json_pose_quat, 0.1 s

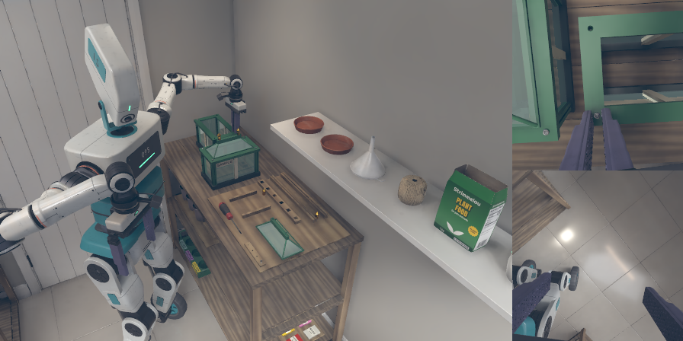R 321 -348 342, 0 0 -100, 0 -100 0, 128. L 204 703 173, -3 -3 -100, -79 61 1, 13. Base. Camera 888 -999 1159, -26 79 -56, 95 32 0
{"right": {"position": [0.321, -0.348, 0.342], "rotation": [0.000, 1.000, 0.000, 0.000], "gripper": 0.128}, "left": {"position": [0.204, 0.703, 0.173], "rotation": [0.019, 0.443, -0.896, 0.005], "gripper": 0.013}, "base": [0.000, 0.000, 0.000]}

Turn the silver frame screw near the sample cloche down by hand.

{"right": {"position": [0.320, -0.349, 0.342]}, "left": {"position": [0.203, 0.703, 0.175], "rotation": [0.020, 0.443, -0.896, 0.004], "gripper": 0.025}}
